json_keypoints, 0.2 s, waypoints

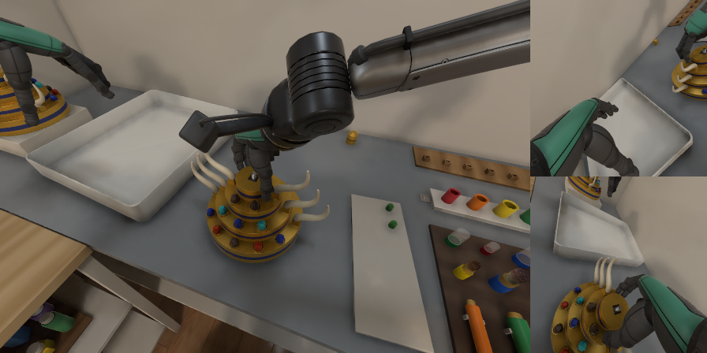R 466 -2 131, -1 0 -100, 91 41 -1, 72, tips 15 3 124, 24 90 125, 7 90 125, -10 40 62, -21 39 57. L 563 303 223, 0 0 -100, -79 61 0, 96, tips 15 12 123, 21 -106 124, 4 -106 125, -13 -107 122, -28 -104 102. Base. Head -3 31. Camera 201 -5 405, 70 -4 -72, -5 -100 1
{"right": {"points": [467.1, -2.6, 250.8, 423.9, -21.4, 131.3, 507.4, 16.4, 130.3], "thumb": [14.6, 3.2, 124.4], "index": [23.9, 89.8, 125.5], "middle": [6.5, 89.9, 125.3], "ring": [-9.9, 39.8, 62.4], "little": [-21.4, 39.1, 57.3]}, "left": {"points": [563.0, 303.4, 343.1, 516.8, 338.5, 223.1, 608.7, 267.8, 223.1], "thumb": [15.1, 12.0, 123.1], "index": [21.1, -105.7, 124.2], "middle": [4.0, -106.2, 125.3], "ring": [-12.5, -106.9, 121.5], "little": [-28.1, -104.4, 102.2]}, "base": [0.0, 0.0, 0.000], "head": [-0.052, 0.540]}

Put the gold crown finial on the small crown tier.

{"right": {"points": [484.5, -33.6, 290.8, 445.6, -50.9, 170.9, 522.5, -16.0, 170.7], "thumb": [14.6, 8.7, 124.4], "index": [23.9, 84.7, 125.5], "middle": [6.5, 83.8, 125.3], "ring": [-10.0, 39.8, 65.8], "little": [-20.9, 38.8, 59.0]}, "left": {"points": [563.1, 304.7, 342.3, 516.7, 339.4, 222.4, 608.6, 268.7, 222.3]}, "base": [0.5, 0.2, 0.000]}
